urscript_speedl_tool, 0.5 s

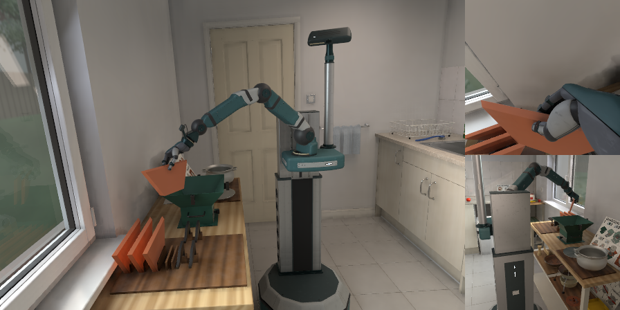R -310 339 1249, -21 67 -71, -81 28 51, 6, tips 15 35 124, 23 55 124, 6 57 125. Base. Camera 668, -1 23 97, 100 6 0

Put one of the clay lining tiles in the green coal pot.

speedl(in_tool([-0.142, 0.115, -0.202, -0.21, 0.27, 0.74]), a=5)
rq_move(255)
set_thumb([0.000, 0.000, 0.000])
set_index([0.000, 0.003, 0.003])
set_middle([0.000, 0.000, 0.000])
set_base([0.000, 0.000, 0.000])
